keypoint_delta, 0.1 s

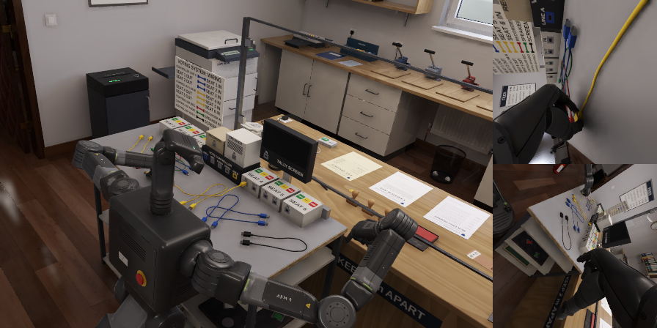R 446 868 1045, 25 94 24, -69 0 72, 72, tips 15 -12 123, 15 106 124, 6 44 74, -10 40 66, -22 39 59. L -357 1068 1733, -64 69 33, -46 0 -89, 5, tips 15 -31 124, 16 -57 125, 6 -43 69, -10 -41 61, -21 -40 55. Base. Camera 1941, 4 49 87, 100 -9 0

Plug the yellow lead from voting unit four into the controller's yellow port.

R500500500497500504503500497t500500500i500500500m500500500r500500500l500500501 L500500500502500504498500496t501493498i501506498m500500497r500500497l500500498 B500500500
